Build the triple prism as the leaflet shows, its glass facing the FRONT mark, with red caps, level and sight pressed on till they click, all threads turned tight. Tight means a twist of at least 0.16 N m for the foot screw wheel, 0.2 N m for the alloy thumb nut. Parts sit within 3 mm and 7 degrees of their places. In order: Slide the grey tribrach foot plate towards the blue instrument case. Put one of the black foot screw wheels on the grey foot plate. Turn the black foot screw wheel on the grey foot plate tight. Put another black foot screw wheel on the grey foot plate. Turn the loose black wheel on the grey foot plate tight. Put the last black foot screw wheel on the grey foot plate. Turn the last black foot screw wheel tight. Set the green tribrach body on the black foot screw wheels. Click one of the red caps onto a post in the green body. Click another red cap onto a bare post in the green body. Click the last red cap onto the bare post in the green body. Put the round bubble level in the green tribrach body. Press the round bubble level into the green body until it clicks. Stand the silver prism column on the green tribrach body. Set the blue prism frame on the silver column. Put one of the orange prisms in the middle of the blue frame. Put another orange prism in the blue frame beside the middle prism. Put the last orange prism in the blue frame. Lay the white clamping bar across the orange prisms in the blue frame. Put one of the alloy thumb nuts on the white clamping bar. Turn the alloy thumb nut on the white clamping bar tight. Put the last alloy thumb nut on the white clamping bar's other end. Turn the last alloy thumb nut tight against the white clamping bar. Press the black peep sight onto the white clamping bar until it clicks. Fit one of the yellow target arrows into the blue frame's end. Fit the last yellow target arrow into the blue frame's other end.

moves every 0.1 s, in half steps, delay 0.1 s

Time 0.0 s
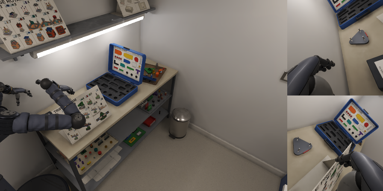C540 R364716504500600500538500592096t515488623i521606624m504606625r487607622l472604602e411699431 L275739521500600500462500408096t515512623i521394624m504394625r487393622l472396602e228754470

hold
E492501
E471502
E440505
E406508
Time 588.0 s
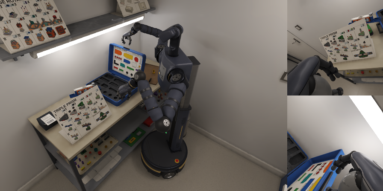C540 R474686681500598518411492545039t515520624i524574625m506574625r490540566l479539559e568671691 L473701491501600500598499480021t515471625i524435625m507435625r490459566l479461560e525699430

B500500445
R499498498 B500500455
L500500497 B500500466
R497500497 B500500478
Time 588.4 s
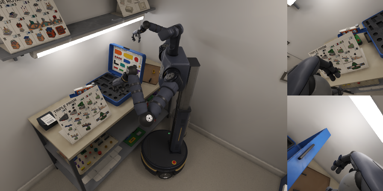C540 R493686694502598518419491557039t515520624i524574625m506574625r490540566l479539559e584671691 L464701506501600500594499466021t515471625i524435625m507435625r490459566l479461560e510699436

hold
R497500497 L501500496
hold
hold
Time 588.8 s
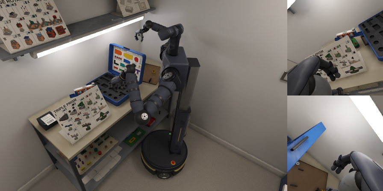C540 R497686697503598518421491561039t515520624i524574625m506574625r490540566l479539559e588671690 L463701510501600500593499463021t515471625i524435625m507435625r490459566l479461560e506699438

hold
hold
R500504500 L500502500
R500512500e500512500 L500512500e500512500
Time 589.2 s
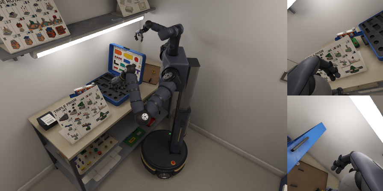C540 R497686697503598518421491560039t515520624i524574625m506574625r490540566l479539559e588671690 L463701510501600500593499463021t515471625i524435625m507435625r490459566l479461560e506699438

R500526500e500530500 L500528500e500528500
R500540500e501538499 L500542500e501540499
R500552500e506540497 L500552500e506548497
R500552500e504542498 L500552500e504548498
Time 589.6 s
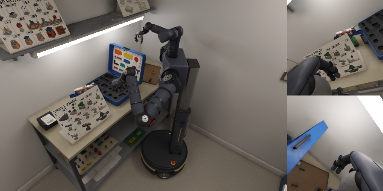C540 R497693697503598518421491560039t515520624i524574625m506574625r490540566l479539559e589678690 L463708510501600500593499463021t515471625i524435625m507435625r490459566l479461560e507706438

R500544500e500544500 L500544500e500544500
R501540499e500544500 L501540499e500542500
R500540500e500542500 L500538500e500540500
R500538500e500538500 L500536500e500538500
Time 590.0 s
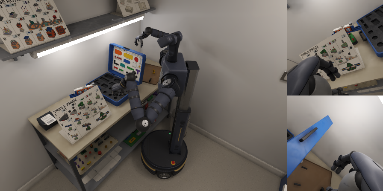C540 R497703696503598518421491560039t515520624i524574625m506574625r490540566l479539559e589687690 L463718510501600500593499463021t515471625i524435625m507435625r490459566l479461560e507716438

R500536500e500536500 L500536500e500536500
R500536500e500536500 L500538500e500536500
R500534500e500538500 L500536500e497536500
R500526500e493542502 L500526500e492534503
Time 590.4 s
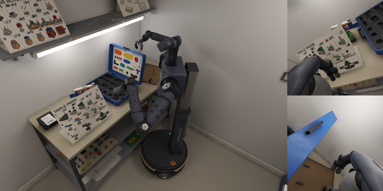C540 R497711697503598518421491560039t515520624i524574625m506574625r490540566l479539559e589695690 L463726510501600500593499463021t515471625i524435625m507435625r490459566l479461560e507724438

Re494528503 L501512499e494520503
R500502500 L500502500
hold
hold
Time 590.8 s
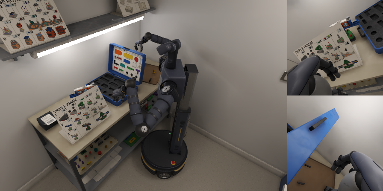C540 R497713697503598518421492560039t515520624i524574625m506574625r490540566l479539559e588698690 L463728510501600500593499463021t515471625i524435625m507435625r490459566l479461560e506726438

hold
R505494510510496493500
R511486521518492487500
R511482524524490484500
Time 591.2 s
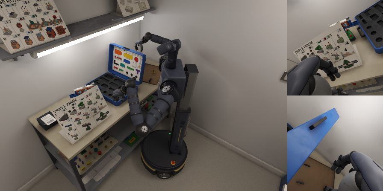C540 R498713697504598520420491559039t515520624i524574625m506574625r490540566l479539559e588698690 L463728510501600500593499463021t515471625i524435625m507435625r490459566l479461560e506726438

R505482524524488484500
R499486521521488484500
R494490519518486484500
R489494517515486484500
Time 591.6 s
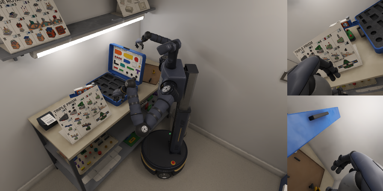C540 R499709703514592536414492551039t515520624i524574625m506574625r490540566l479539559e586696691 L463728510500600500593499463021t515471625i524435625m507435625r490459566l479461560e506726438

R488496516512486484500
R485498516509486484500
R484502517508486483500
R482508519505486483500
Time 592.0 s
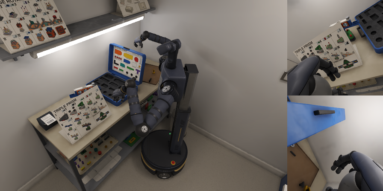C540 R497707708521586547408500540039t515520624i524574625m506574625r490540566l479539559e580696693 L463728510500600500593499463021t515471625i524435625m507435625r490459566l479461560e506726438

R482512519502484483500
R481514520499484480500
R479518522497486480500
R478524521494486480500
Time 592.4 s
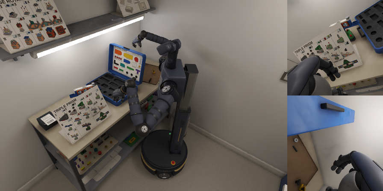C540 R493710712527582551405513529039t515520624i524574625m506574625r490540566l479539559e574696694 L463728510500600500593500463021t515471625i524435625m507435625r490459566l479461560e506726438

R479526519492486482500
R479526516490486485500
R479526516488486486500
R475528515487484488500
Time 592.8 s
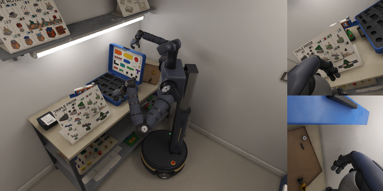C540 R489715716532581549405525520039t515520624i524574625m506574625r490540566l479539559e570697695 L463728510501600500593499463021t515471625i524435625m507435625r490459566l479461560e506726438

R472532515484484488500
R471536514483484489500
R468536511481484491500
R465538511479482494500
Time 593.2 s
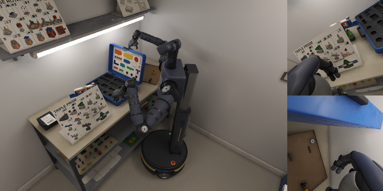C540 R482723719535584542407537503039t515520624i524574625m506574625r490540566l479539559e561699696 L463728510501600500593499463021t515471625i524435625m507435625r490459566l479461560e506726438

R462542511477482495500
R462546508477482498500
R463548507476482499500
R463548507477482501500
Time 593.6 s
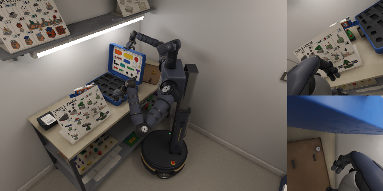C540 R474732720533589532409539484039t515520624i524574625m506574625r490540566l479539559e552702696 L463728510500600500593499463021t515471625i524435625m507435625r490459566l479461560e506726438

R465550505477482501500
R469550504479484502500
R472548504479484505500
R475548501483486506500
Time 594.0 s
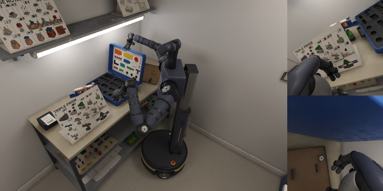C540 R468742721529593521412535468039t515520624i524574625m506574625r490540566l479539559e546705695 L463728510500600500593499463021t515471625i524435625m507435625r490459566l479461560e506726438

R479546499486488506500
R480544498486488506500
R483542498486488506500
R483544495488488507500
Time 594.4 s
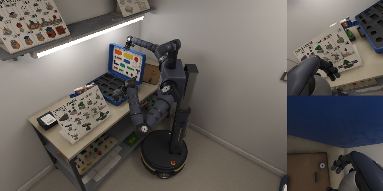C540 R462753721523597511415526455039t515520624i524574625m506574625r490540566l479539559e539709694 L463728510500600500593500463021t515471625i524435625m507435625r490459566l479461560e506726438

R483546495489490509500
R483554492490488510500
R481566488489486514500
R480578484491484519500e489526495
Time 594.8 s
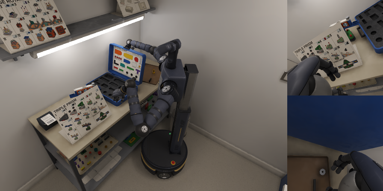C540 R458764719516599505418516445039t515520624i524574625m506574625r490540566l479539559e535714692 L463728510501600500593499463021t515471625i524435625m507435625r490459566l479461560e506726438

R480584481492482520500
R485572483495486517500
R494552486496492513500
R498524493497496509500
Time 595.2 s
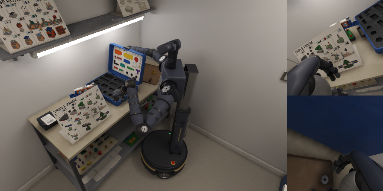C540 R453781715502600501423502436039t515520624i524574625m506574625r490540566l479539559e533720691 L463728510501600500593499463021t515471625i524435625m507435625r490459566l479461560e506726438

hold
R500500500
hold
R499502499
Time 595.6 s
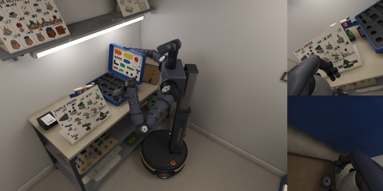C540 R453783715500600500424500435039t515520624i524574625m506574625r490540566l479539559e533721690 L463728510501600500593499463021t515471625i524435625m507435625r490459566l479461560e506726438

R497518500501500499500
R497536500t500502500i500498500m500498500
R499546501t500504500
R499544501t500502500i500498500m500497500
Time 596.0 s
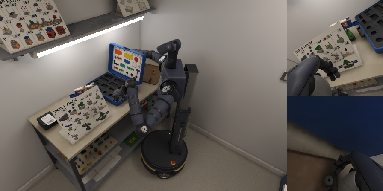C540 R453789715500600500424500435036t515522624i524572625m506573625r490540566l479539559e531724689 L463728510501600500593499463021t515471625i524435625m507435625r490459566l479461560e506726438

R500526500t500509500i500490500m500490500
R501508499t500510500i500489500m500489500
Rt500502500i500499500m500499500
Rt501508498i499498499m500497498r500500498l500501498
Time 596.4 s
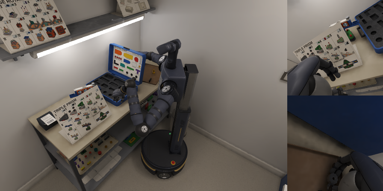C540 R453792715500600500424500435021t515529624i524564625m506564626r490540566l479539559e530726688 L463728510501600500593499463021t515471625i524435625m507435625r490459566l479461560e506726438

Rt501515496i499495498m500494497r500500497l500500497
R500498500t502518495i499491498m499490497l501500497
R500484500500502500500t501515496r500500497l501500497
R501462501501504499500i499492498r500500497
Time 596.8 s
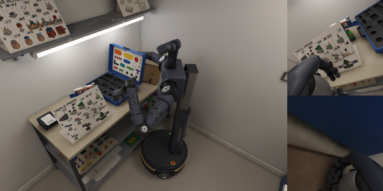C540 R453791715501600500424501435018t515532623i524565625m506564625r490540563l479539556e530725688 L463728510501600500593499463021t515471625i524435625m507435625r490459566l479461560e506726438

R506434505503510497500t501515495i498491497m500492497l500500498
R512412508503516497500r500500497l500500498
R522398512503522497500l500500498
R529394513504526498500
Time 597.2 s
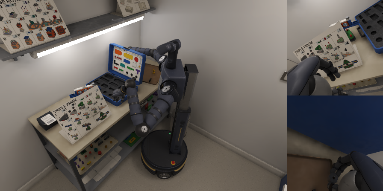C540 R455777716503600502418503442017t515531624i523564625m506564625r490540560l479539554e536719692 L463728510501600500593499463021t515471625i524435625m507435625r490459566l479461560e506726438

R534400513504526501500i499492498r500501498l500501498
R539410512503524506500
R537420507503522508500
R535424503505522510500r500501499l500501499
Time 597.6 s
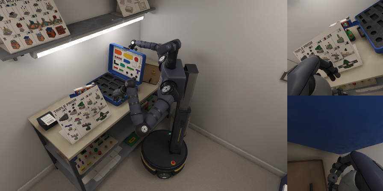C540 R463754719500600505408502461017t515532623i524564625m506564625r490541558l479540552e555703696 L463728510501600500593499463021t515471625i524435625m507435625r490459566l479461560e506726438

R538424500503522514500e578444496
R541420497502524518500e586442487
R544420497499526527500r499501499l500501500
R544424494498524531500
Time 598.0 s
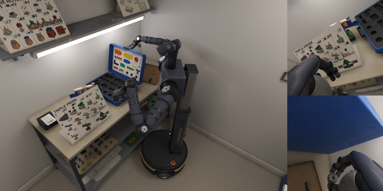C540 R471738719488599509403490478017t515532623i524564625m506564625r490542557l478541551e573690694 L463728510501600500593499463021t515471625i524435625m507435625r490459566l479461560e506726438

R539434493497522535500
R534446493494520536500
R528454493494516536500
R525458491496514537500
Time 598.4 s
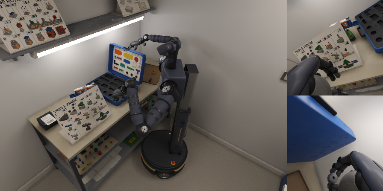C540 R478725717464593509407464493017t515532623i524564625m506564625r490542556l478542551e590685687 L463728510501600500593499463021t515471625i524435625m507435625r490459566l479461560e506726438

R525458485494514547500
R525456482493514554500
R519464482494510547500
R509476487497506535500
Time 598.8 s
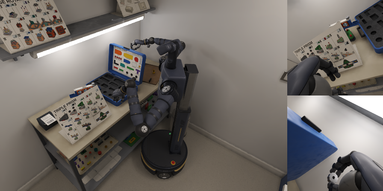C540 R482715714435575511425434503017t515532623i524564625m506564625r490542556l478542551e605698681 L463728510501600500593499463021t515471625i524435625m507435625r490459566l479461560e506726438

R500488492499504518500
R497496497500502506500
hold
hold
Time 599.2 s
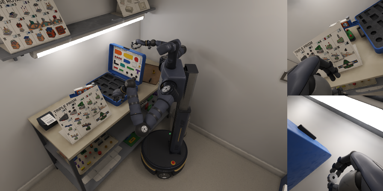C540 R481714713429569512431428505017t515532623i524564625m506564625r490542556l478542551e606702680 L463728510501600500593499463021t515471625i524435625m507435625r490459566l479461560e506726438

hold
hold
R501500501t500515495r500501499
hold
R503500500
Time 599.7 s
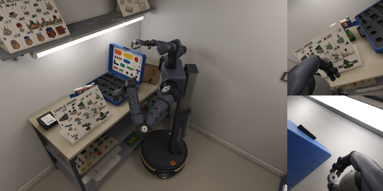C540 R481713713429569512431428505017t515532623i524564625m506564625r490542556l478542551e606703680 L463728510501600500593499463021t515471625i524435625m507435625r490459566l479461560e506726438

hold
hold
hold
R500496500 L500496500
R500486500e500486500 L500486500e501484499
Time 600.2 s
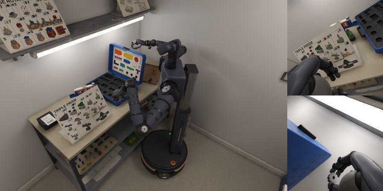C540 R482714713429569512431428505017t514532623i524564625m506564625r490543556l478542551e607703680 L463728510501600500593499463021t515471625i524435625m507435625r490459566l479461560e506726438

R500470500e500470500 L500470500e501468499
R500456500e500458500 L501458499e500458500
R500448500e500452500 L501448499e494454503
R500452500e500454500 L500450500e496456502
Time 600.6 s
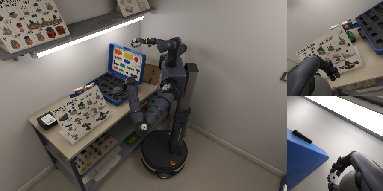C540 R482706713429569512431428505017t514532623i524564625m506564625r490543556l478542551e606694680 L463721510501600500593499463021t515471625i524435625m507435625r490459566l479461560e505718438

R500456500e500456500 L500456500e499456501
R500458500e500460500 L500460500e500460500
R500460500e500462500 L500462500e500460500
R501460499e500462500 L500462500e500462500
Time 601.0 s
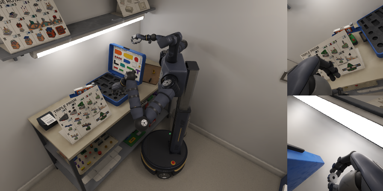C540 R482697714429569512431428505017t514532623i524564625m506564625r490543556l478542551e606685680 L463711510501600500593499463021t515471625i524435625m507435625r490459566l479461560e505709439

R501462499e500462500 L500462500e500462500
R500462500e500462500 L500462500e500462500
R500466500e500464500 L500464500e503464500
R500474500e500470500 L500474500e508468497
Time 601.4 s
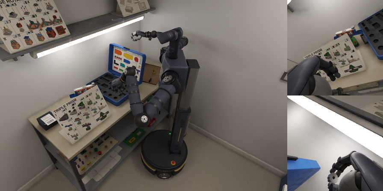C540 R482688713429569512431428505017t514532623i524564625m506564625r490543556l478542551e606677680 L463703510501600500593499463021t515471625i524435625m507435625r490459566l479461560e505701439

Re500486500
hold
hold
hold
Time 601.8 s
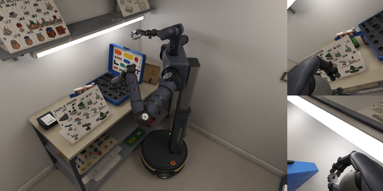C540 R482686713429569512431428505017t514532623i524564625m506564625r490543556l478542551e606676680 L463701510501600500593499463021t515471625i524435625m507435625r490459566l479461560e506699438

hold
hold
B500500505
B500500514
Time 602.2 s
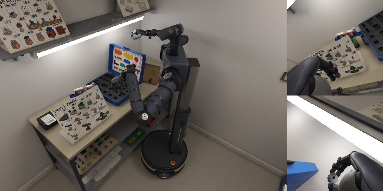C540 R481686713429569512431428504017t514532623i524564625m506564625r490543556l478542551e606676680 L463701509501600500593499463021t515471625i524435625m507435625r490459566l479461560e506699438

B500500525
R497498497t502515495i498491497 L500500497 B500500534
B500500542
R499498496 L502500496 B500500550
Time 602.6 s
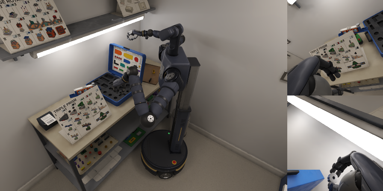C540 R469686706428569506431428499017t514531623i523564625m506564625r490543556l478542551e598675682 L467701501501600500596499470021t515471625i524435625m507435625r490459566l479461560e514699434

B500500558
R499500498 B500500564
B500500570
R499500498 B500500575
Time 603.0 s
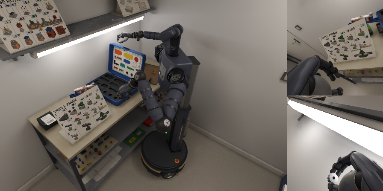C540 R441686681428569491432428485018t515531623i523564625m506564625r490543556l478542551e570675685 L481701480501600500600499490021t515471625i524435625m507435625r490459566l479461560e543699424

L501500497 B500500578
B500500580
B500500582
B500500583
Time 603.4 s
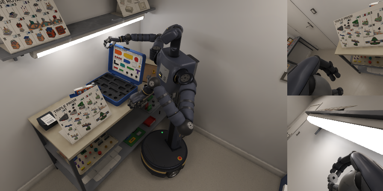C540 R415686646432569475438428469018t515531623i523564625m506564625r490543556l478542551e540675680 L501701460501600500599499514021t515471625i524435625m507435625r490459566l479461560e575699420

B500500582
B500500580
B500500576
B500500572
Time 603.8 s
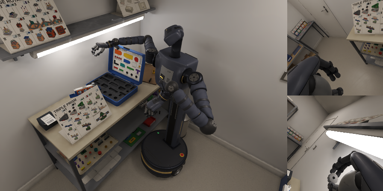C540 R400686611439569461446428457018t515531623i523564625m506564625r490543556l478542551e518675672 L523701447500600500594499535021t515471625i524435625m507435625r490459566l479461560e600699423

B500500567
B500500561
B500500553
B500500545
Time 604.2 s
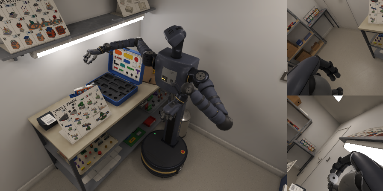C540 R393686573449569449456428446018t515531623i523564625m506564625r490543556l478542551e492675656 L548701439500600500584499554021t515471625i524435625m507435625r490459566l479461560e631699433

R500500502 L498500502 B500500537
R499500504 B500500528
B500500518
B500500509
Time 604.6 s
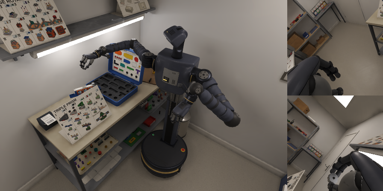C540 R392686558453569445460428443018t515531623i523564625m506564625r490543556l478542551e485675649 L557701437500600500580499561021t515471625i524435625m507435625r490459566l479461560e640699438

R501498504 L498498502 B505500498
B516500486
B531499473
B544499463
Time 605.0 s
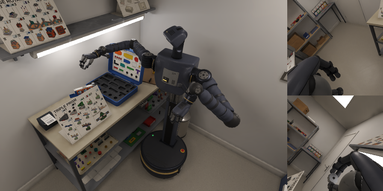C540 R390685560451569446459428445018t515531623i523564625m506564625r490543556l478542551e484675646 L551700434500600500581500558021t515471625i524435625m507435625r490459566l479461560e634699431

R490506490 L488506488 B553498456
R491506493 B558497451
B560497449
B557498454
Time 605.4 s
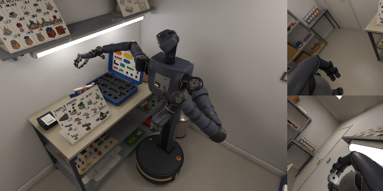C540 R376686565444569454451428450018t515531623i523564625m506564625r490543556l478542551e483676638 L518701417500600501589499546021t515471625i524435625m507435625r490459566l479461560e601699404

B549498460
B539499468
B526499479
hold
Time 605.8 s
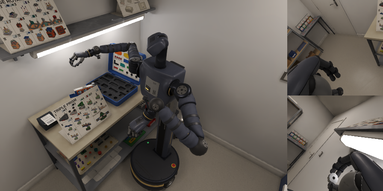C540 R367687569441570460447428455018t515531623i523564625m506564625r490543556l478542551e481676632 L494701409501600501593499537021t515471625i524435625m507435625r490459566l479461560e576699388

R508496504 L510496505
R510494505
hold
hold
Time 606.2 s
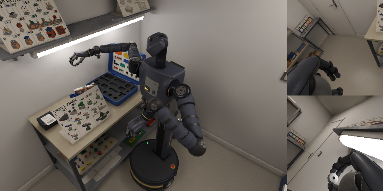C540 R369686571440569459447428456018t515531623i523564625m506564625r490543556l478542551e481675632 L496700410500600500593500537021t515471625i524435625m507435625r490459566l479461560e576699388

hold
hold
hold
hold
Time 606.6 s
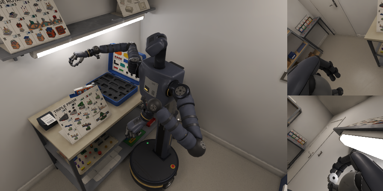C540 R368686570440569460447428456018t515531623i523564625m506564625r490543556l478542551e481675632 L495701409501600500593499537021t515471625i524435625m507435625r490459566l479461560e576699388

R498516500504494498500
R488538499508488494500
R480558499511482489500
R480568503515478489500
